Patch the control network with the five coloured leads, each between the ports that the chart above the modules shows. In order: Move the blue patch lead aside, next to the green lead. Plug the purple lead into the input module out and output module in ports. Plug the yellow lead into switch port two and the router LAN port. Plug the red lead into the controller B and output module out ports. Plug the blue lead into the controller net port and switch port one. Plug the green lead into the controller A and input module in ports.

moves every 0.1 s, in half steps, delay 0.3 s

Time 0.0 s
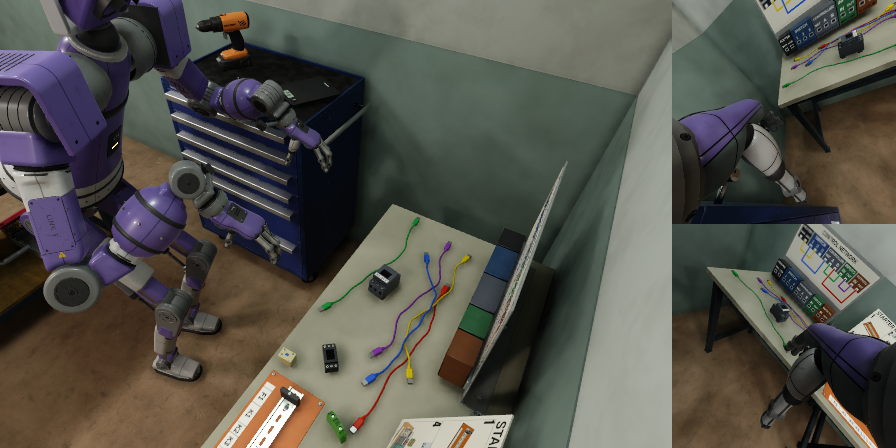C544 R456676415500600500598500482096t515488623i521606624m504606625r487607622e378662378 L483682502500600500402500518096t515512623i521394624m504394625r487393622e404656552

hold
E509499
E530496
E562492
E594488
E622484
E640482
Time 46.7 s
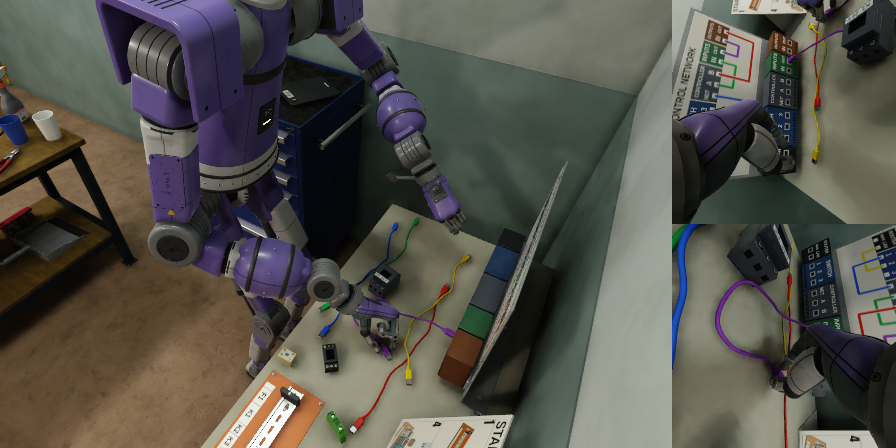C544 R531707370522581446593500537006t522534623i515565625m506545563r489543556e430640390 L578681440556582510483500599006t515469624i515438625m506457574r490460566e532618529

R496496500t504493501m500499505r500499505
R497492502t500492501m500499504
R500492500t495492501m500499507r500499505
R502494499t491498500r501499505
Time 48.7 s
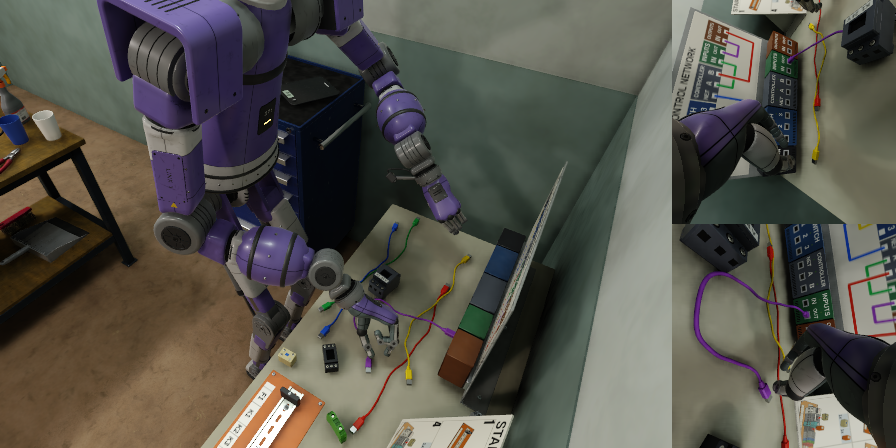C544 R528702365506582443599500511010t515530624i515564625m506544574r490540566e430641399 L578682440556582510483500599006t515469624i515438625m506457574r490460566e532618529

hold
hold
hold
hold
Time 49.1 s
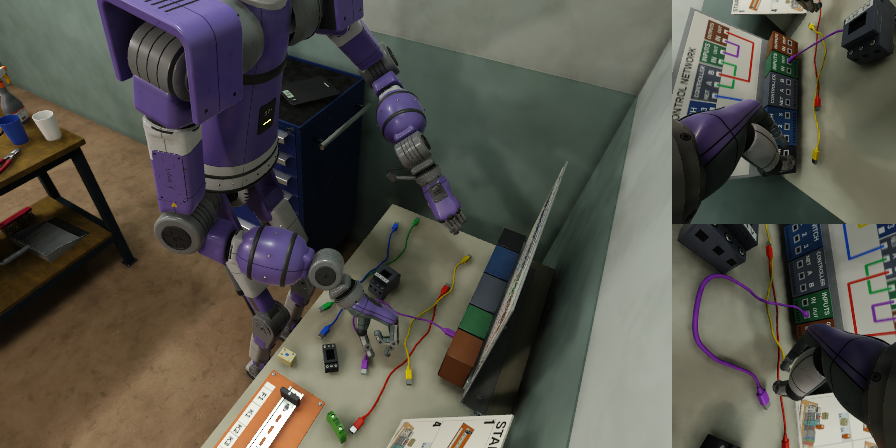C544 R528702365506582443599500511010t515529624i515564625m506544574r490540566e430641399 L578681440556582510483500599006t515469624i515438625m506457574r490460566e532618529

hold
hold
hold
hold
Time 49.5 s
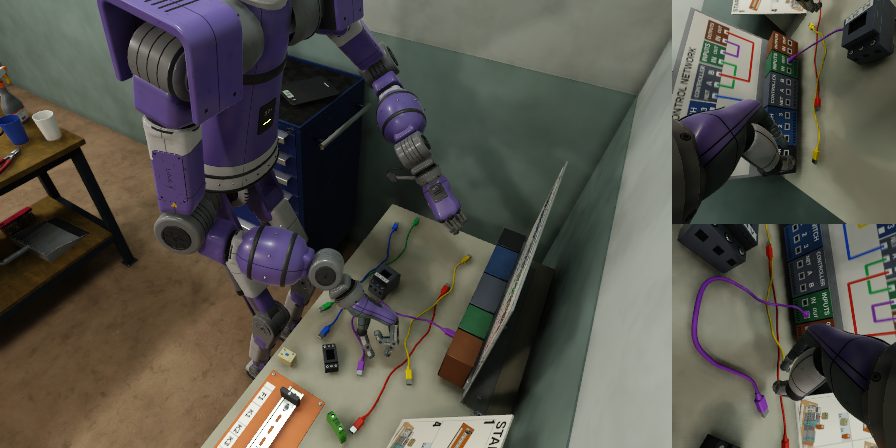C544 R528702365506582443599500511010t515529624i515564625m506544574r490540566e430641399 L578681440556582510483500599006t515469624i515438625m506457574r490460566e532618529

hold
hold
hold
hold
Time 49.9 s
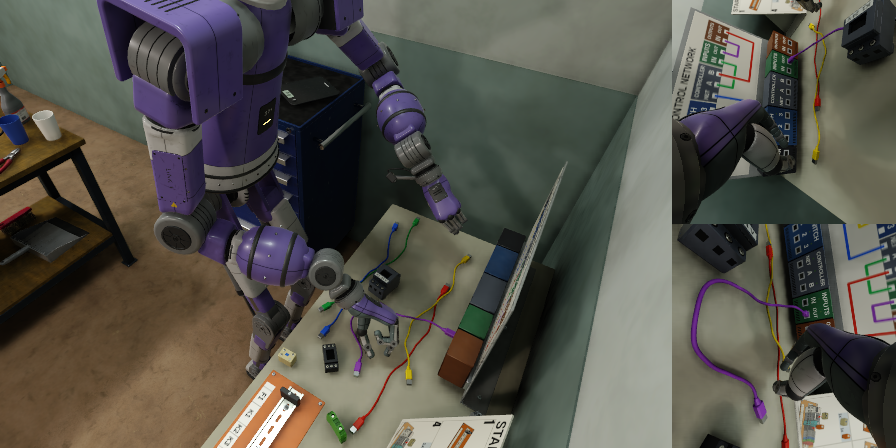C544 R528702365506582443599500511010t515529624i515564625m506544574r490540566e430641399 L578681440556582510483500599006t515469624i515438625m506457574r490460566e532618529

hold
hold
hold
hold
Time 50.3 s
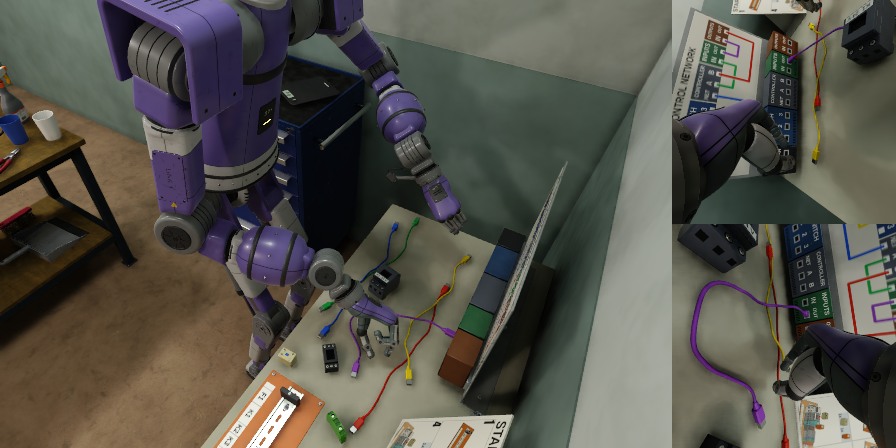C544 R528702365506582443599500511010t515529624i515564625m506544574r490540566e430641399 L578681440556582510483500599006t515469624i515438625m506457574r490460566e532618529

hold
hold
hold
hold
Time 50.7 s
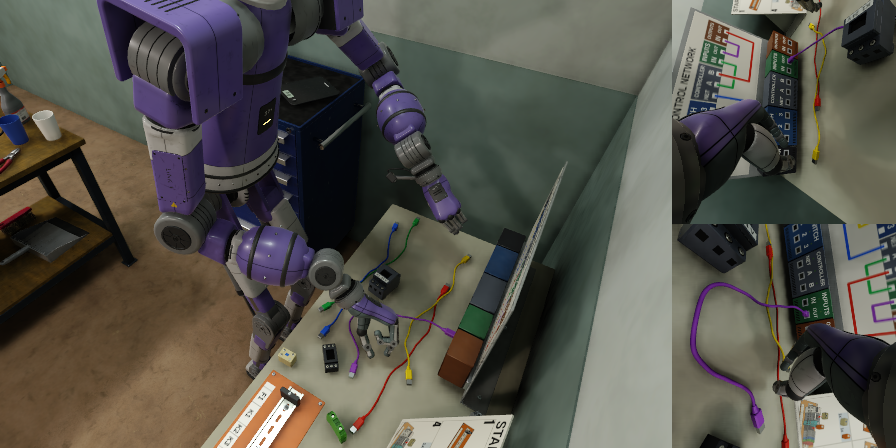C544 R528702365506582443599500511010t515529624i515564625m506544574r490540566e430641399 L578681440556582510483500599006t515469624i515438625m506457574r490460566e532618529

hold
hold
hold
hold
